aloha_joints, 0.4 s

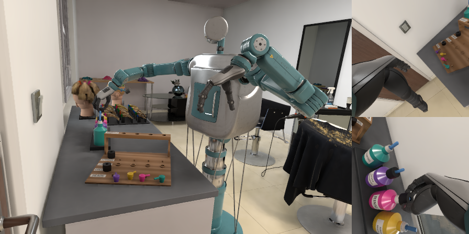R joints 74 70 -78 100 47 -58 25, 538 -439 179, 5 -37 -93, 98 17 -1, 26, tips 14 25 124, 25 67 125, 6 67 125. L joints 40 69 -4 117 76 -91 14, 438 381 339, 0 0 -100, -97 26 0, 96, tips 15 12 123, 21 -106 124, 4 -106 125. Torso joints 365. Base. Camera 976 883 476, -58 -78 -24, -81 59 6
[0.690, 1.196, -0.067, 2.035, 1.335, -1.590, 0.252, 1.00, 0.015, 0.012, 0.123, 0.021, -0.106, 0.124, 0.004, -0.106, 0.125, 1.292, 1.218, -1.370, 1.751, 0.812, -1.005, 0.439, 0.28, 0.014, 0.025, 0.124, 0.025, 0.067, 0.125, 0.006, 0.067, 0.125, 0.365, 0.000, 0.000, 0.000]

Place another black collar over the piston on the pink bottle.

[0.690, 1.196, -0.067, 2.035, 1.335, -1.590, 0.252, 1.00, 0.015, 0.012, 0.123, 0.021, -0.106, 0.124, 0.004, -0.106, 0.125, 1.282, 1.216, -1.372, 1.747, 0.803, -0.996, 0.446, 0.12, 0.017, 0.044, 0.119, 0.023, 0.056, 0.122, 0.006, 0.059, 0.122, 0.365, 0.000, 0.000, 0.000]
